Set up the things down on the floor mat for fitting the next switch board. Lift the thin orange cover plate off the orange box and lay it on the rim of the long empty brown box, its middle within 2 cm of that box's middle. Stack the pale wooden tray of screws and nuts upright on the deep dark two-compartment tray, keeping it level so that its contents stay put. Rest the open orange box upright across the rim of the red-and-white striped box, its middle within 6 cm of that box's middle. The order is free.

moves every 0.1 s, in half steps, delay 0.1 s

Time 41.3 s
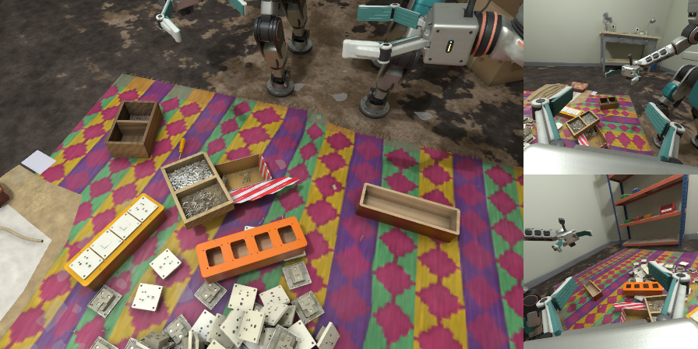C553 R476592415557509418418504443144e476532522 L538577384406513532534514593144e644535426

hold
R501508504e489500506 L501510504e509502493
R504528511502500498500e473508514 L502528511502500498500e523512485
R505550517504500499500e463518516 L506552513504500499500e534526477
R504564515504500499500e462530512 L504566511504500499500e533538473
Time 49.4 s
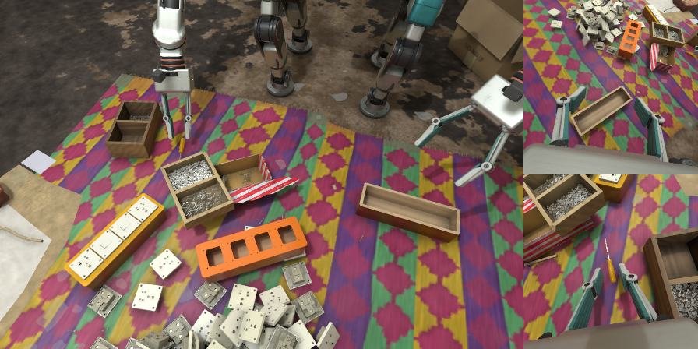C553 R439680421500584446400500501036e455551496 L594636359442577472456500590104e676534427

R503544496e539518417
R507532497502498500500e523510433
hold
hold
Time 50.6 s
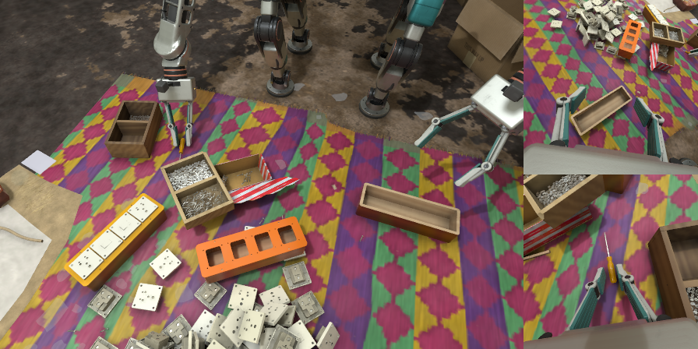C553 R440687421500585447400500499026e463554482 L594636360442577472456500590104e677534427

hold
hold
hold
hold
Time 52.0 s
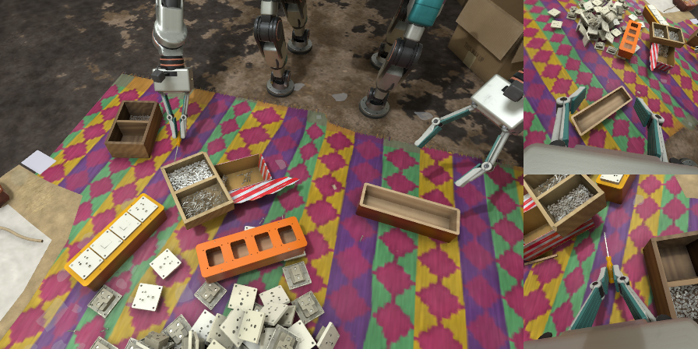C553 R440677421500585447400499499011e451549496 L594636359442577472456500590104e677534427

R500492500
hold
hold
hold
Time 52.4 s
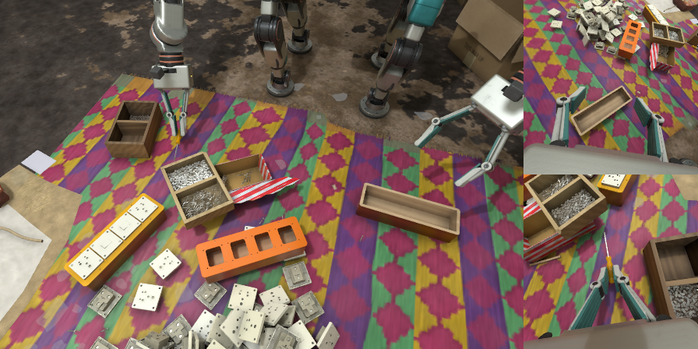C553 R440676421500585447400500500011e450549499 L594636359442577472456500590104e677534427

R500482498500494502500
R499458496499486504500
R500430488499476508500
R501412478496468512500
R512412463498462516500
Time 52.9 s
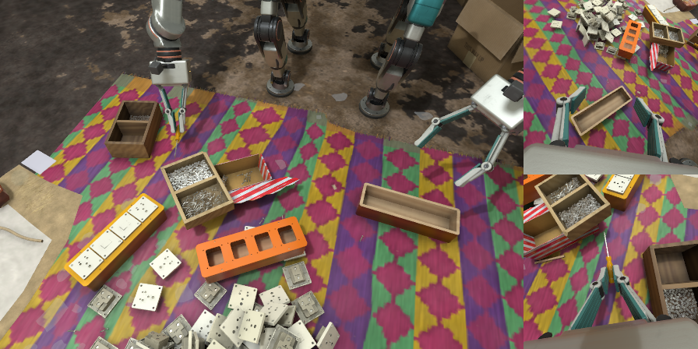C553 R440670420502585447400498493011e452548504 L594636359442577472456500590104e677534427

R522422451497458518500
R534436437499458520500
R540450429499458522500
R546458424499460522500
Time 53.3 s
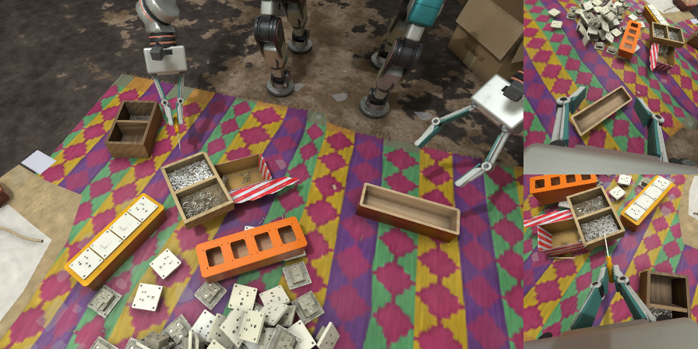C553 R443656413506585447405488470011e452546510 L594636359442577472456501590104e677534427

R549466423499460522500e504514460
R551470421499460522500
R551474419498458524500
R553476421498458524500
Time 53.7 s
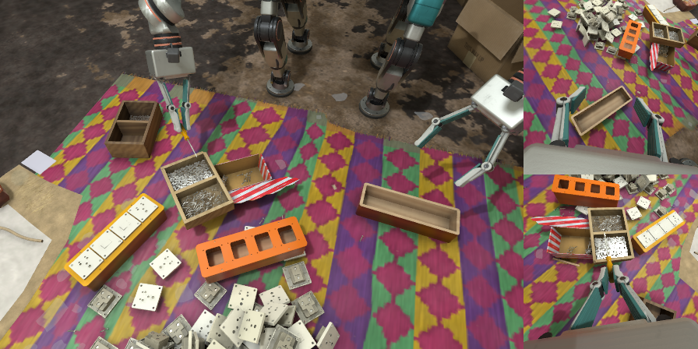C553 R451650400507585448417476449011e454548504 L594636359442577472456501590104e676534427

R553480423496458524500
R550482425496460524500
R550484427496460524500
R547486431496460524500
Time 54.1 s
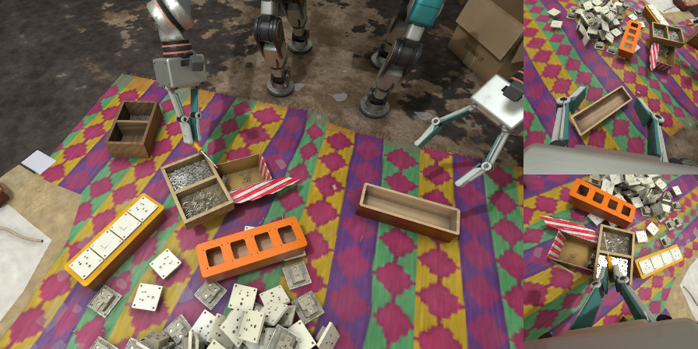C553 R460646386508585449436464432011e456551495 L594636359442577472456500590104e676534427

R547490433494460523500e499508441
R546494436494460523500e497506441
R544496438494460523500e499504441
R544496440494460525500e501502441
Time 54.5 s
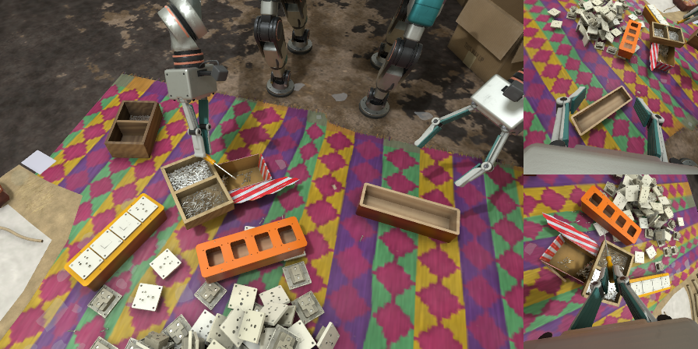C553 R467645375508585448460455420011e456553485 L594636360442577472456500590104e676534427

R544498442492460525500
R543502444492462525500
R541504446492462525500
R541504446492462525500
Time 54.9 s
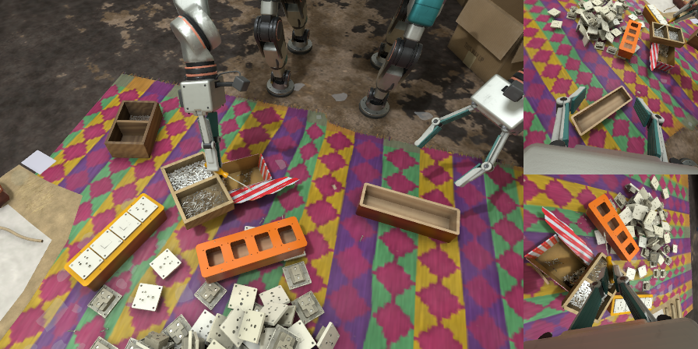C553 R475644365507584446486448416011e457553475 L594636359442577472456500590104e677534427

R541506448492462527500
R540506450492462527500
R540508452492462527500
R538510453490462527500
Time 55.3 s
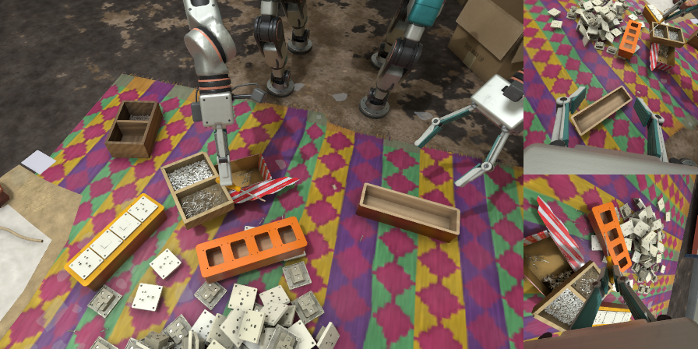C553 R482645356507583444514444419011e459553465 L594636359442577472456500590104e677534427

R538512453490462527500
R537514455490464527500e520488440
R537512455491464529500e524488441
R535512457491466529500e527486442
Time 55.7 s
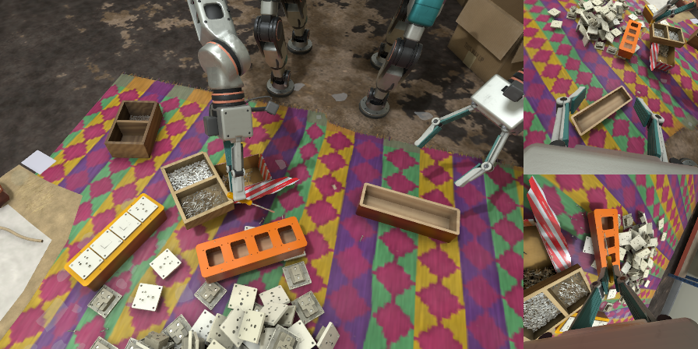C553 R488647348506580441540443428011e463552456 L594636359442577472456501590104e677534427

R535512459492466527500
R528510464492472523500
R522508473495478517500
R514504486496488510500
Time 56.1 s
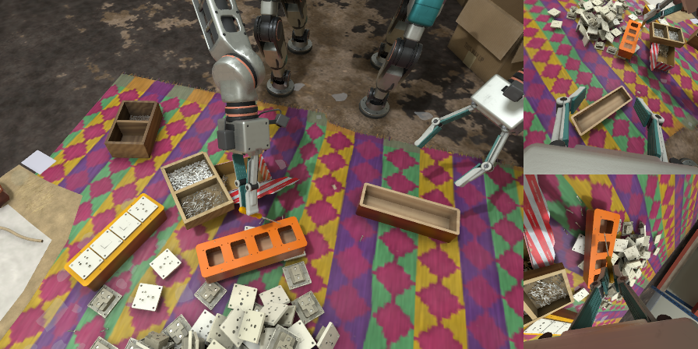C553 R494649340505578438562448441011e468549446 L594636359442577472456501590104e676534427

hold
hold
R502500500500500500500
hold
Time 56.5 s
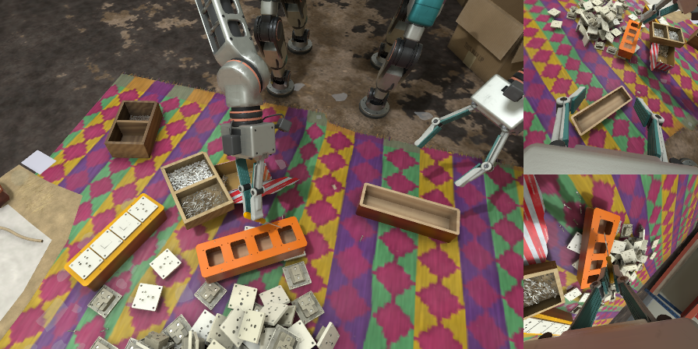C553 R496650338505577437567450445011e470549443 L594636359442577472456500590104e677534427

hold
R508512501
R518522503
R528532504
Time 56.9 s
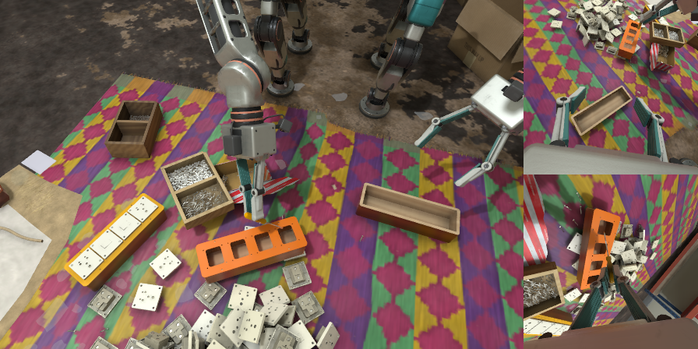C553 R497651339506577437567450445011e470548443 L594636359442577472456500590104e677534427

R532534505
R535532508502498500500
R500500500500500500500
hold
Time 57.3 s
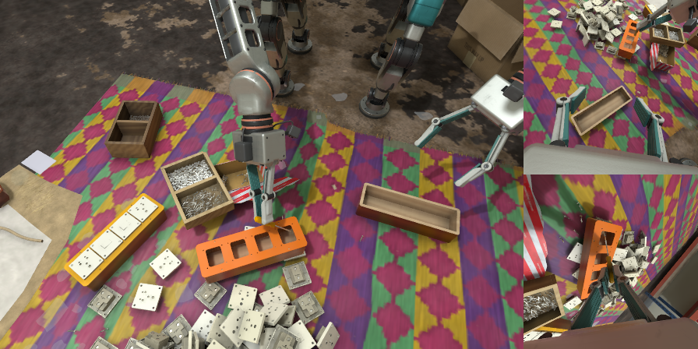C553 R502656339506577437567450445011e479547439 L594636359442577472456500590104e676534427

hold
hold
hold
hold
hold
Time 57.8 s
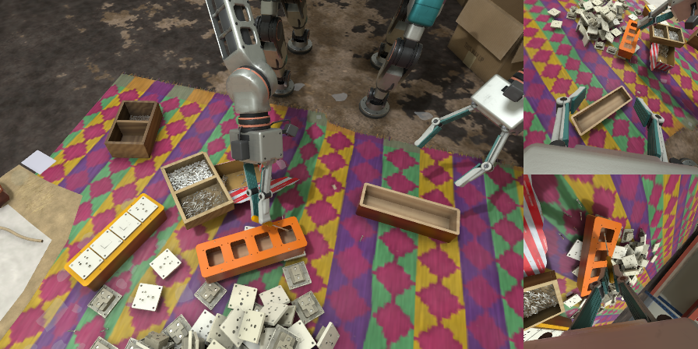C553 R500654339506577437567450445011e477548441 L594636359442577472456500590104e677534427

Re487494490
Re478492484
Re475488480
Re477488478
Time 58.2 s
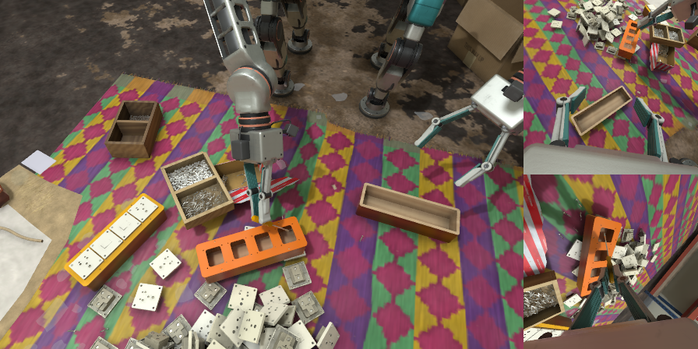C553 R500654339505577437567450445011e475547440 L594636359442577472456500590104e677534427

Re479486478
Re479486477
Re481486477
hold
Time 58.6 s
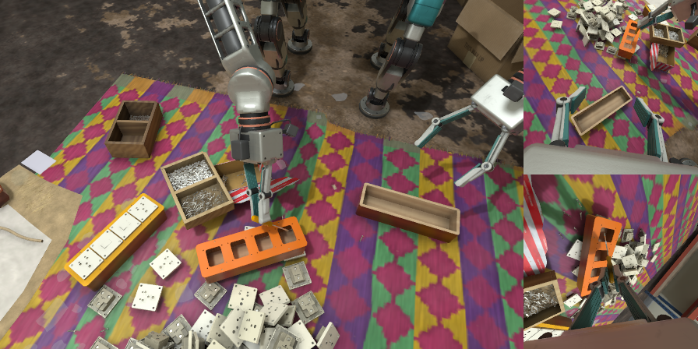C553 R499654339505577436567450445011e472545436 L594636359442577472456500590104e677534427

hold
hold
hold
R506506499496496499500
